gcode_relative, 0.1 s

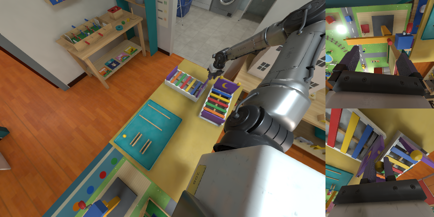R 195 -704 184, 0 1 -100, -72 -70 -1, 22. L 349 383 329, 8 -5 -100, -28 -96 2, 94. Base. Head -57 64. Camera 194 -51 795, 24 -36 -90, -84 -55 0

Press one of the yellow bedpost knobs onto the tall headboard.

T1 G91 G1 X0.0 Y0.0 Z0.0 A0.0 B0.0 C0.0 S0.2
